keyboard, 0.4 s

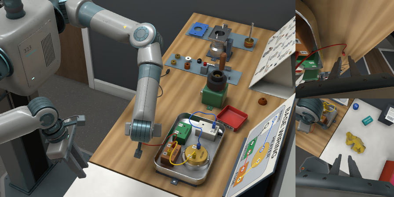R -207 1034 774, 31 95 -2, -8 1 -100, 27. L -14 1192 1095, 4 70 71, -100 0 6, 27. Base. Camera 1245, 0 69 73, 100 0 0

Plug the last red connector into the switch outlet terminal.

L> d4 f27 w23 k2 e4
